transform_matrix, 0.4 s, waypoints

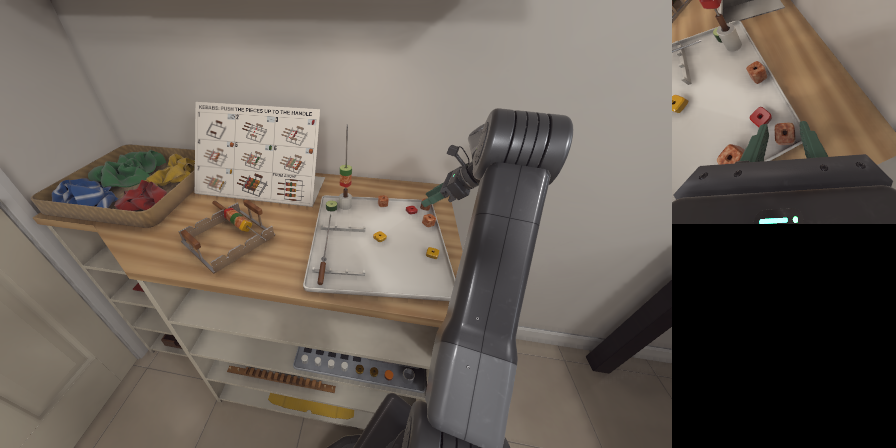R 662 312 164, -14 65 -74, 98 20 0, 44. Base. Head 40 39. Camera -101 56 673, 60 49 -63, 64 -77 0
matrix: -0.152 0.979 -0.135 0.662 0.728 0.203 0.654 0.312 0.668 0.001 -0.744 0.164; gripper: 0.044
base: 0.000 0.000 0.000
head: 0.691 0.681

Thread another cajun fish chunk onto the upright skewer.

matrix: -0.151 0.979 -0.133 0.661 0.728 0.202 0.655 0.312 0.668 0.002 -0.744 0.156; gripper: 0.021
head: 0.689 0.681
